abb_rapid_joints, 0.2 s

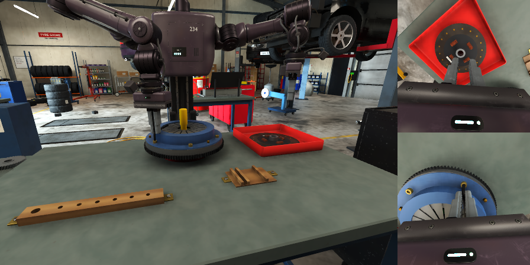R joints 105 38 -120 107 -66 6 9, 452 -160 962, -1 2 -100, -53 -85 -2, 5. L joints 123 70 -124 112 -83 9 0, 423 350 1046, 0 0 -100, 77 -63 0, 20. Torso joints 802. Base. Camera 1068 -154 1135, -93 21 -29, 22 98 -1
T_ROB_R: MoveAbsJ [104.8,37.6,-119.9,106.6,-65.7,6.2,9.0], vmax, fine, tool0;
T_ROB_R: g_MoveTo 5.2;
T_ROB_L: MoveAbsJ [123.5,69.7,-124.5,112.0,-83.1,9.1,0.2], vmax, fine, tool0;
T_ROB_L: g_MoveTo 20.0;
Set_torso [802.5];
Set_base [0.0,0.0,0.0];

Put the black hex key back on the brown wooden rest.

T_ROB_R: MoveAbsJ [102.1,39.2,-116.6,105.6,-66.8,5.6,28.5], vmax, fine, tool0;
T_ROB_R: g_MoveTo 0.5;
T_ROB_L: MoveAbsJ [123.5,69.7,-124.5,112.0,-83.2,9.1,0.2], vmax, fine, tool0;
Set_base [-0.1,-0.2,0.0];
